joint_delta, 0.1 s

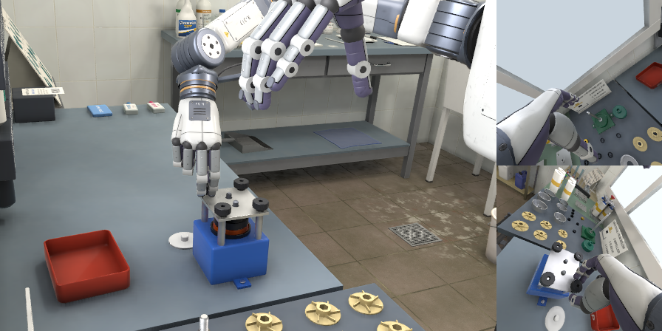R joints 103 56 -118 95 -53 45 126, 547 -226 140, 0 0 -100, 29 96 0, 28, tips 15 25 125, 24 69 125, 6 69 125, -10 40 66, -22 39 59. L joints 103 35 -73 101 71 -96 62, 573 116 390, 0 0 -100, -100 0 0, 96, tips 15 12 123, 21 -106 124, 4 -106 125, -13 -107 122, -28 -104 102. Torso joints 741. Base. Camera 819 528 505, -39 -84 -38, -92 39 6

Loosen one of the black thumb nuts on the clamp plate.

R498500502498503503495497t500503500i500497500m500498500l500500500 L500500500500500500500500 B500500500
